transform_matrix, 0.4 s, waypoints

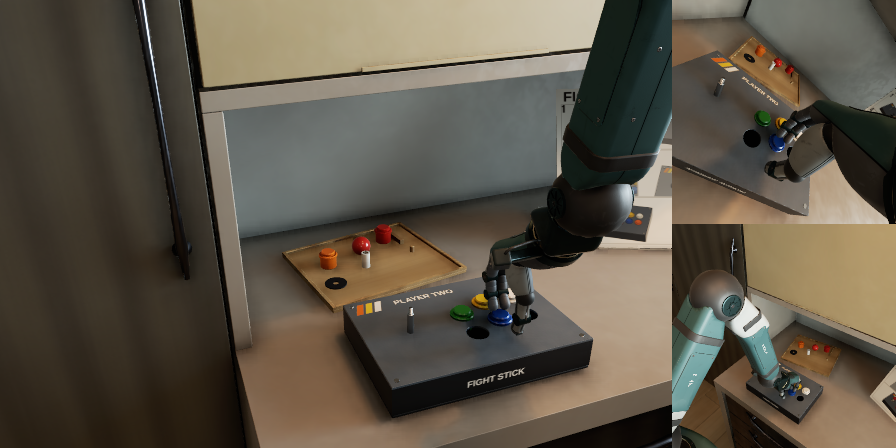R 470 -196 80, 1 0 -100, 88 -47 1, 40, tips 15 19 124, 24 74 125, 7 75 125. Camera 78 362 519, 73 -53 -42, -60 -80 -4
matrix: 0.474 0.880 0.014 0.470 0.880 -0.474 0.004 -0.196 0.010 0.010 -1.000 0.080; gripper: 0.040; thumb: 0.015 0.019 0.124; index: 0.024 0.074 0.125; middle: 0.007 0.075 0.125

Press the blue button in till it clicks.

matrix: 0.470 0.882 0.009 0.466 0.882 -0.471 0.004 -0.193 0.008 0.006 -1.000 0.064; gripper: 0.041; thumb: 0.015 0.018 0.124
